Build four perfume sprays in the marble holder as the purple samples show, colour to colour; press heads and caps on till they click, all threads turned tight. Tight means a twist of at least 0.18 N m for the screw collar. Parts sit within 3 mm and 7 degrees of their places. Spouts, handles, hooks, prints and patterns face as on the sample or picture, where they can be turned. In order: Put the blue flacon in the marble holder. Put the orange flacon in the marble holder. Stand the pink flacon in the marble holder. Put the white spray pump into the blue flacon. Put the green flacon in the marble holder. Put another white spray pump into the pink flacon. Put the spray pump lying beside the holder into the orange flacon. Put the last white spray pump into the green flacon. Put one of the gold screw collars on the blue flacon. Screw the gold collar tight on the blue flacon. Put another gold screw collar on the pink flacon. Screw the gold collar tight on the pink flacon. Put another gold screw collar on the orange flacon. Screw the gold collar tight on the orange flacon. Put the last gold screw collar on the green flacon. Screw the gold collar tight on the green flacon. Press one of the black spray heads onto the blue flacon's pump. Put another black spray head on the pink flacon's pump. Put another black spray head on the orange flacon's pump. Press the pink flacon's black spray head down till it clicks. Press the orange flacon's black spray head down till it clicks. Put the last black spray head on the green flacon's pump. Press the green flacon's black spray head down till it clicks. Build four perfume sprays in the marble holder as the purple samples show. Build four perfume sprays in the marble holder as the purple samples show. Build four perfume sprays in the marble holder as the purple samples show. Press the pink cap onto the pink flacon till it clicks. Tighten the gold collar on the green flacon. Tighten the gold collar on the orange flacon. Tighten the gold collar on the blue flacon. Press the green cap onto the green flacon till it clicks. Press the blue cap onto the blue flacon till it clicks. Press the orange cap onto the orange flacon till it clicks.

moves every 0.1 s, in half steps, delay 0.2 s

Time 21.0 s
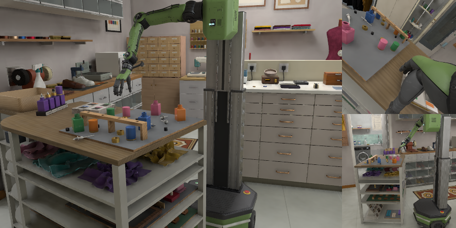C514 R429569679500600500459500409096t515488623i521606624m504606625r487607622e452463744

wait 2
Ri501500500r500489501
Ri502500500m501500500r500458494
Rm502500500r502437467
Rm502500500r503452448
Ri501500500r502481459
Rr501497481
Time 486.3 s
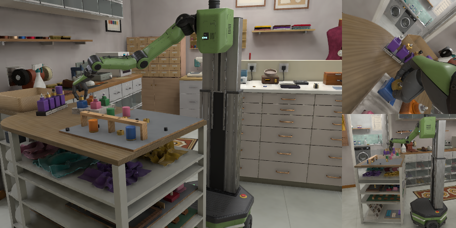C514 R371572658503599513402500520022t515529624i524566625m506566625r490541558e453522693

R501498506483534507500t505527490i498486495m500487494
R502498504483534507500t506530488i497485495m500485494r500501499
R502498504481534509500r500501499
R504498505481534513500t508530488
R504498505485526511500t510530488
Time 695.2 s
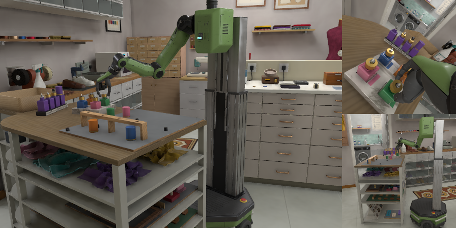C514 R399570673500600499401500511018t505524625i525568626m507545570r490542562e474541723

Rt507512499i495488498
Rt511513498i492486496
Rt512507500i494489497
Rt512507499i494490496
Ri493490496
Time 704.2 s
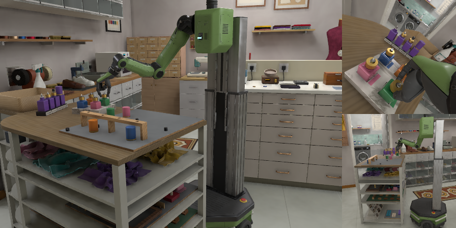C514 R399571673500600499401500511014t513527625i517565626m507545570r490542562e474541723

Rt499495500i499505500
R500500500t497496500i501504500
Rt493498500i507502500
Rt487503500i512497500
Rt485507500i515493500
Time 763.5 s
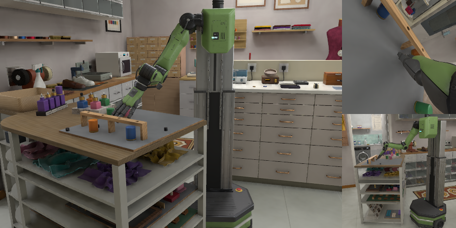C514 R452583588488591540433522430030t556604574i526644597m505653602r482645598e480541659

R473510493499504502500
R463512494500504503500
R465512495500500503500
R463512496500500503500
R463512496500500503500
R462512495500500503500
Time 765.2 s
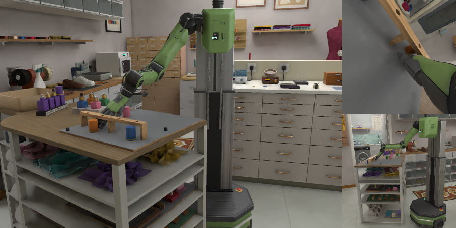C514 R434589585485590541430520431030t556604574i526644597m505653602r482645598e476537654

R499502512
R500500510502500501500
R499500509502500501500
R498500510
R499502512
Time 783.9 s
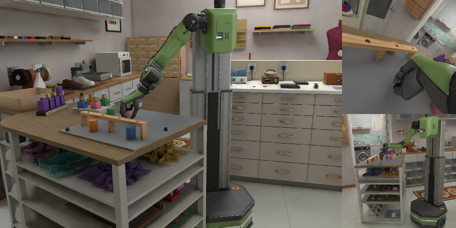C514 R450583579493600499401493489005t514537623i524556625m506558625r490537562e474536657

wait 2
R500504500
R501508498
R501510498498498499500
R501508498
R500508500
R500510500501500498500
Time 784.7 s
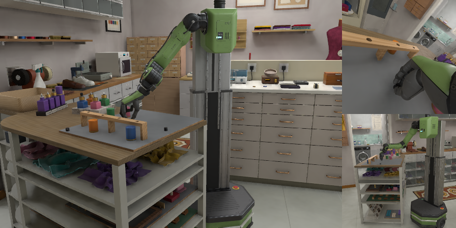C514 R450585579494600499401494489005t514537623i524556625m506558625r490537562e474536657

R501510498
R501508498
R500506500
hold
hold
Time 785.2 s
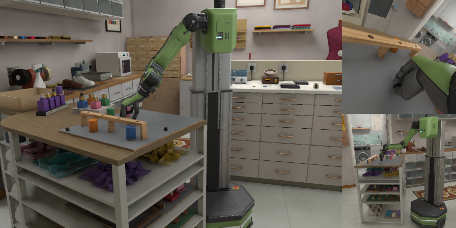C514 R450587578495600499401495488005t514537623i524556625m506558625r490537562e475537657

hold
Rt501511496i498494498m500495498r500499501
Rt500499500i500499500m500499500r500500501
Rt500499500i500501500m500501500r500501500
Rt500498500i500503500m500503500r500501499
Rt500498500i500504500m500504500
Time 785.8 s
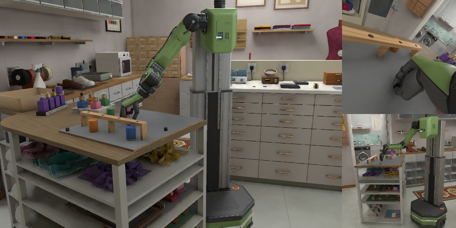C514 R450587579495600499401495488007t514536623i524556625m506559626r490537563e475537657

Rt501492500i500510500m500508500r500500501
Ri500509500r500501502
Rt501495501i499506500r500502503
hold
Rt500499501
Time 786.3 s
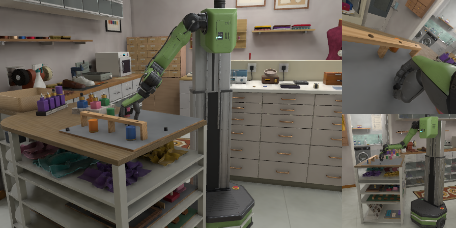C514 R450587579495600499401495488023t514528623i525566625m506567626r490538564e475537657

hold
hold
R501480498499502502500i500501500
R503460500499504504500
R501446498501504506500
R502448501501504506500
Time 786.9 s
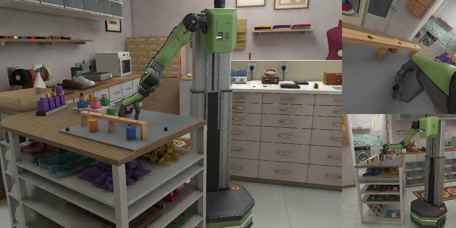C514 R450585578494600499401494489028t514526625i524568625m506568626r490540566e475537657

R501466498
R500486500
hold
hold
B500500502
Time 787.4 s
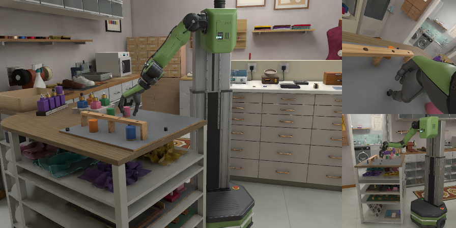C514 R451576578491600499401491492028t514526625i524569625m506568626r490540566e473534655

B500500509
B500500523
B500500540
R503500500 B500500555
R504500498 B500500566
B500500573
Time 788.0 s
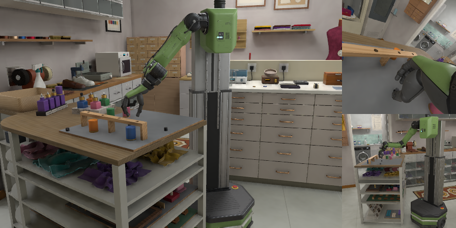C514 R457577572491600499401491486028t514526625i524569625m506568626r490540566e475534650

B500500575
B500500573
B500500567
B500500557
B500500544
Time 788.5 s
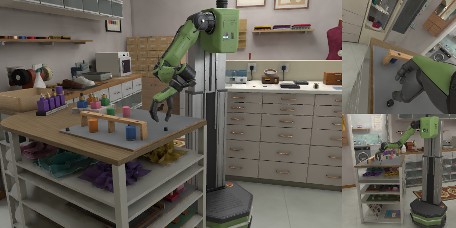C514 R493577549492600497408492462028t514526625i524569625m506568626r490540566e491534629

B500500528
R499500502
R496500502
R497500500500500500500
hold
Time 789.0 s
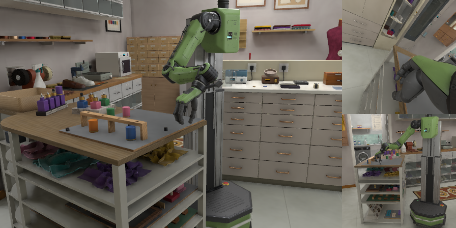C514 R515577540492600496414491449028t514526625i524569625m506568626r490540566e501534619

hold
R500498497
R488494486496494502500
R475490470489488505500
R460486455485480507500
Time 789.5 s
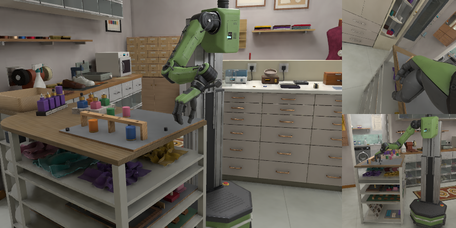C514 R514577540492600496414491450028t514526625i524569625m506568626r490540566e501534619

R451480444483474510500
R446474441481470513500
R446472441482468515500
R446472445484468516500
R448472449484466516500
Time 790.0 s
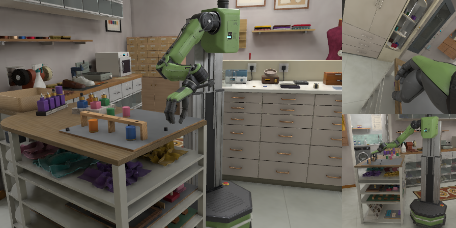C514 R503572528487598482426478437028t514526625i524569625m506568626r490540566e493528619

R450474456487466515500
R451474461489466516500
R454474465490464518500
R455476471493464517500
R457480475495466518500
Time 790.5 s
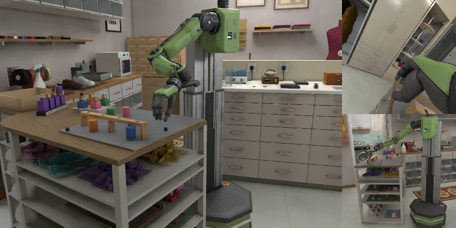C514 R490566515482592466451462422028t514526625i524569625m506568626r490540566e483517618

R459480479497466518500
R460482484499464519500
R462484488500464517500
R465488495503464517500
R466490500504464515500
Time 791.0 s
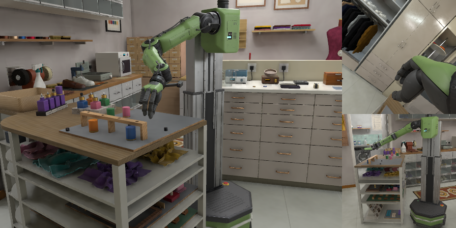C514 R479561508480588457484454413028t514526625i524569625m506568626r490540566e475505618

R467492506506464516500
R467494509507464515500
R469498517510464514500
R470500523511466512500
R471502531514466512500
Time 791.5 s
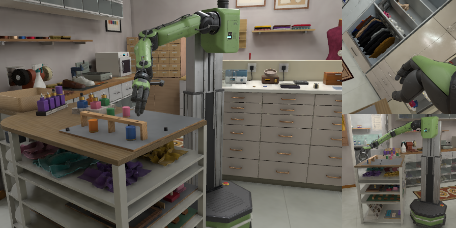C514 R470558508482587454519457412028t514526625i524569625m506568626r490540566e472495617

R471506538515464510500
R472510547518464510500
R472512554519466508500
R473516564521468505500
R473520574522468503500
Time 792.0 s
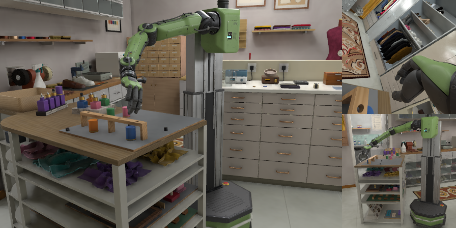C514 R462560517486590459550471418028t514526625i524569625m506568626r490540566e471488616

R472522585524468500500
R472524595526470498500
R472526603527474497500
R476526605528478495500
R477526606527482492500
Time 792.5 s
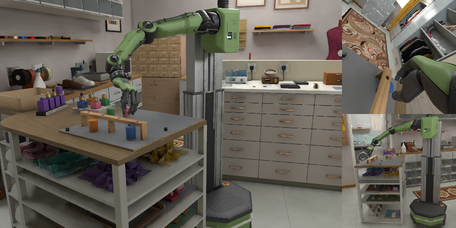C514 R455565537494597475572487432028t514526625i524569625m506568626r490540566e470485617

R481526604524486490500
R484530596520490492500
R486532583516494494500
R490532566512500496500
R494532554508502499500
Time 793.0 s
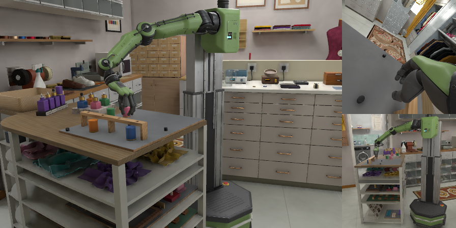C514 R450572563502600495581495441028t514526625i524569625m506568626r490540566e467487622

R497528539507502500500
R499522529504504501500
R500512514
hold
hold
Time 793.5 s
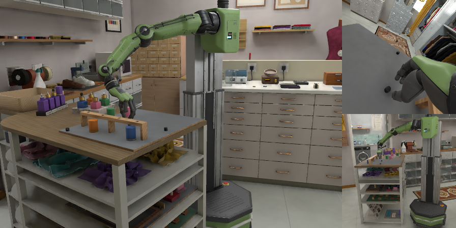C514 R448580576504600502580498440028t514526625i524569625m506568626r490540566e465490627

R502500501
hold
hold
R502500501500500500500
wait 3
R505510503
R510520507499500502500
R510524510498500503500
R507524507498500503500
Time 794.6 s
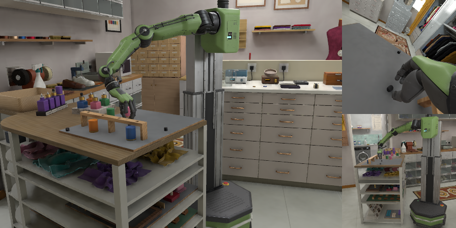C514 R448581577503600502580499440028t514526625i524569625m506568626r490540566e465490628

R507520505498502503500
R503516502498502503500
R502510501
hold
hold
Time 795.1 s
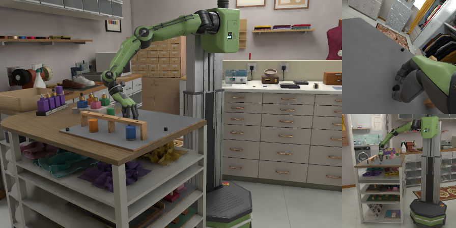C514 R450587579501600501579500439028t514526625i524569625m506568626r490540566e464491630

R500500500500500500500
Rt501506500i500495500m501495500
Rm501494500
Rt500506500i500494500m500494500
Rt500505500i500494500m500494500
Rt500505500i500494500m500494500
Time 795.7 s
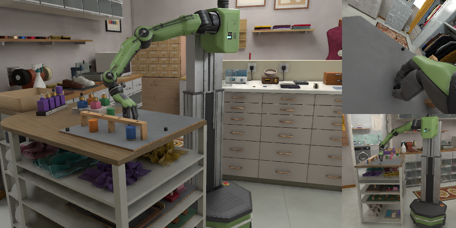C514 R450587579500600500579500439018t515531625i524564626m507563626r490540566e464491630

Rt500505500i500494500m500494500
Rt500500499i500494500m500499499
Rt500500499i500494499
Rt500505498i500498499m500496498
Rt501515496i499497498m499492497r500501499
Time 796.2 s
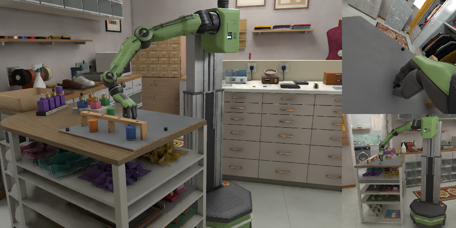C514 R450587579500600500579500439010t515533625i524556626m507559626r490540566e464491630

Rt502522493i498494497m499489496r500500497
Rt502522492i498492497m499488495r500500497
Ri498491497r500500497
Rt501520493m500487494r500500497
Rr500500497
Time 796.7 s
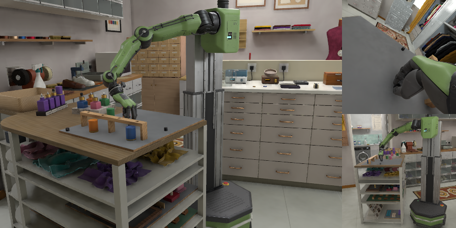C514 R450587579500600500579500439005t516536624i524555625m506558626r490540563e464491630

hold
Rr500501497
Rr500498502
Rt501521492m498489495
hold
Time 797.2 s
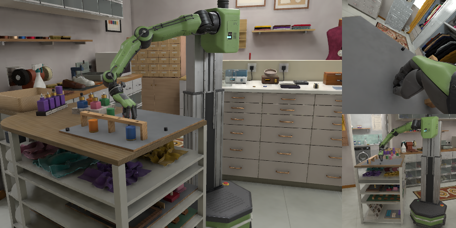C514 R450587579500600500579500439006t516536625i524554625m507558626r490541558e464491630

Ri498493497m499489495r500498502
Rr500498502
Rr500498502
hold
hold
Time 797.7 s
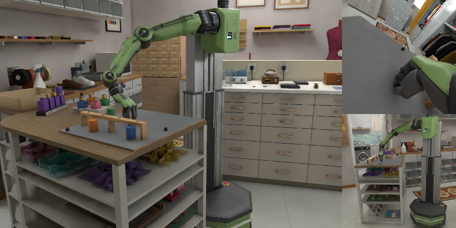C514 R450587579500600500579500439005t516536624i524554625m506559626r490536563e464491630

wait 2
R500486500501496498500
R498472499503490495500
R497454498506484492500
R500442497505482489500
R500434497506480487500
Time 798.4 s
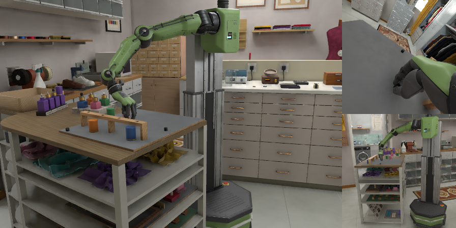C514 R450584579502600502582499442005t516536624i524554625m506559626r490536564e464491629

R500432500506482487500
R500436503508484489500
R502446501506488492500
R502468501503492495500
hold
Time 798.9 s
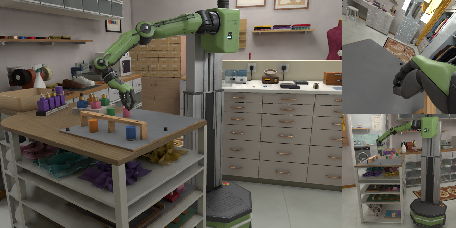C514 R450568579512599508589493456005t516536624i524554625m506559626r490536564e466487624

R502498501
hold
B500500501
B500500509
B500500524
B500500543
R505500496500500500500 B500500557
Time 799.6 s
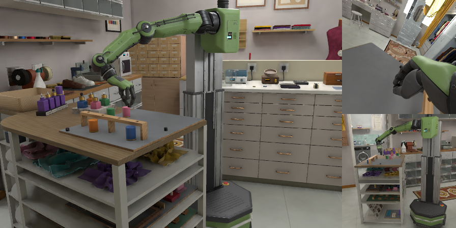C514 R451565578513599509590492458005t516536624i524554625m506559626r490536564e467486622

B500500567
B500500571
R502498501 B500500571
B500500565
B500500555
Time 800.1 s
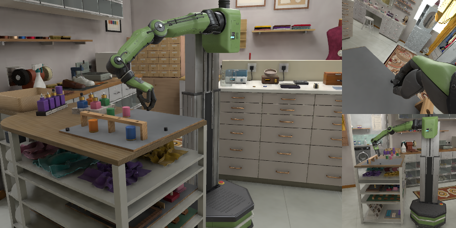C514 R477565557511599512597492477005t516536624i524554625m506559626r490536564e484486604

B500500540
R496500502 B500500522
B504500507
R493500503 B516500500
B533500499
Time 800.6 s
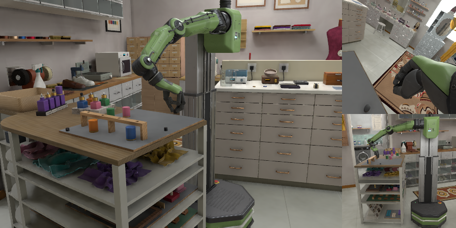C514 R504565544509599514600492494005t516536624i524554625m506559626r490536564e502486591

B547500500
B552500500
B550500501
B540500501
B523500500
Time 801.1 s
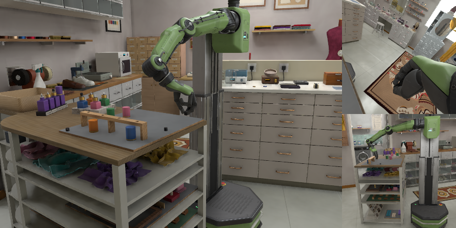C514 R517565534509599513599492494005t516536624i524554625m506559626r490536564e516486581

B507500498
R494498505 B499500493
B499500485
B500500475
R501500498 B500500467
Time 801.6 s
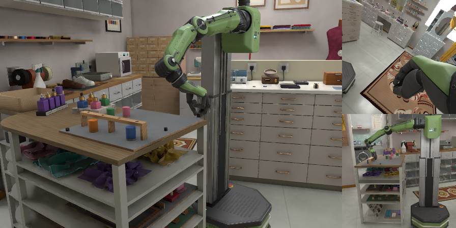C514 R525565529509599513599492494005t516536624i524554625m506559626r490536564e524486575

B500500460
B500500452
B500500445
R498500503 B500500438
B500500433
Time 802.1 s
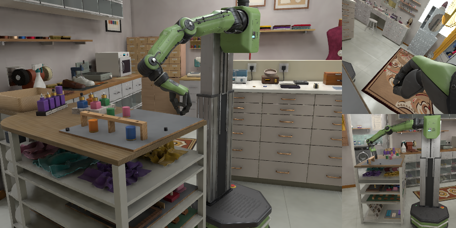C514 R507565538510599512598492482005t516536624i524554625m506559626r490536564e512486584

B500500427
B500500423
B500500419
B500500416
R500498500500502500500 B500500413
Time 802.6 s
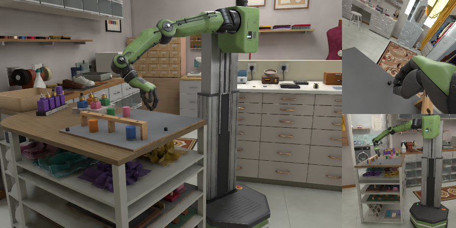C514 R473565562513599509591492458005t516536624i524554625m506559626r490536564e490486606

B500500412
B500500411
R502500501 B500500410
B500500412
B500500413
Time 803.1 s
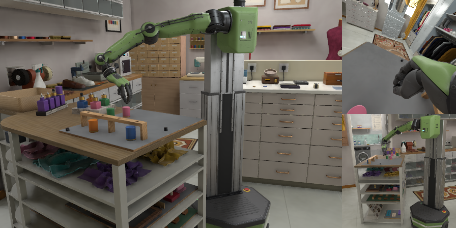C514 R442565603515599505573492432005t516536624i524554625m506559626r490536564e471486640

B500500416
B500500419
B500500424
B500500428
B500500434
